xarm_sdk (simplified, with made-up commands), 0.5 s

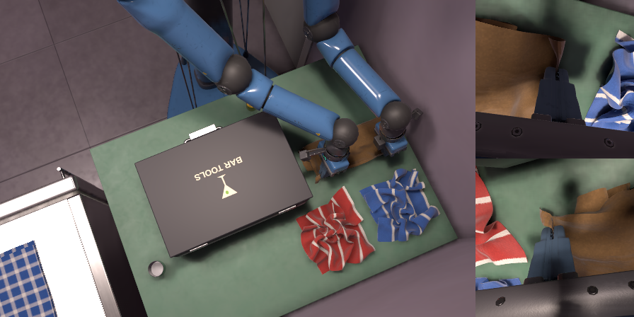R 531 131 32, 24 -14 -96, -97 -2 -24, 2. L 539 335 31, 23 13 -96, 97 2 24, 2. Base. Camera 674 -210 1339, -21 8 -97, 37 93 0
right.set_servo_cartesian([530.9, 131.5, 31.6, -166.2, -7.8, -91.0])
right.set_gripper_position(19)
left.set_servo_cartesian([539.0, 335.2, 31.2, 166.1, -6.7, 92.9])
left.set_gripper_position(20)
base.move(0.0, 0.0, 0.0)

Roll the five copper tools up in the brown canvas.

right.set_servo_cartesian([526.6, 131.2, 23.2, -166.5, -7.8, -90.9])
right.set_gripper_position(0)
left.set_servo_cartesian([535.1, 335.5, 23.3, 166.9, -6.6, 92.8])
left.set_gripper_position(0)
base.move(-0.1, 0.0, 0.0)
